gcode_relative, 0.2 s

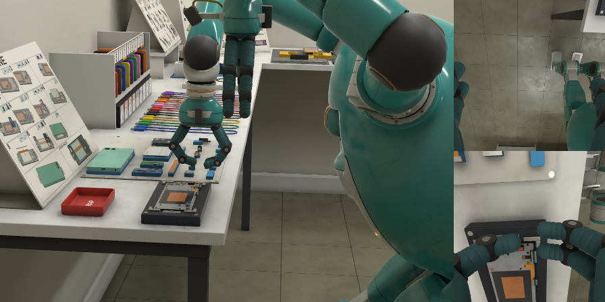R 425 -12 812, 0 0 -100, -100 -1 0, 15, tips 0 -17 130, 12 15 131, -12 15 131. L 321 382 1038, 0 0 -100, 0 -100 0, 126, tips 0 75 145, 12 -74 147, -12 -74 147. Base. Camera 250 1468 1251, 8 -96 -26, -100 -9 2

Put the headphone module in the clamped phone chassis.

T1 G91 G1 X-0.8 Y-47.3 Z0.1 A0.1 B-0.1 C-2.2 S15.0
